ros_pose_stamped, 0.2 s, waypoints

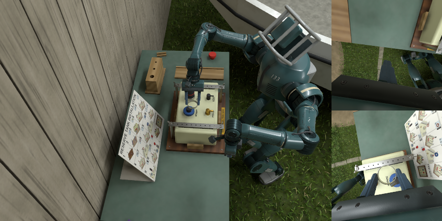R 531 -27 284, 17 37 -91, 90 -43 0, 51. L 491 331 291, -1 0 -100, -51 -86 0, 0. Base. Camera 920 1004 1593, -14 -61 -78, -95 32 -8
right_pose: {position: {x: 0.5309, y: -0.0272, z: 0.2837}, orientation: {x: -0.826, y: -0.524, z: -0.177, w: 0.113}}
right_gripper: {position: 0.0513}
left_pose: {position: {x: 0.4905, y: 0.3308, z: 0.2911}, orientation: {x: 0.964, y: -0.267, z: -0.003, w: 0.002}}
left_gripper: {position: 0.0000}
base: {forward: 0.0000, left: 0.0000, turn_left: 0.000}

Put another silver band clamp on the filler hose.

right_pose: {position: {x: 0.5310, y: -0.0273, z: 0.2837}, orientation: {x: -0.826, y: -0.524, z: -0.177, w: 0.112}}
right_gripper: {position: 0.0463}
left_pose: {position: {x: 0.4907, y: 0.3310, z: 0.2910}, orientation: {x: 0.964, y: -0.267, z: -0.002, w: 0.001}}
left_gripper: {position: 0.0001}
base: {forward: -0.0011, left: 0.0174, turn_left: -0.121}
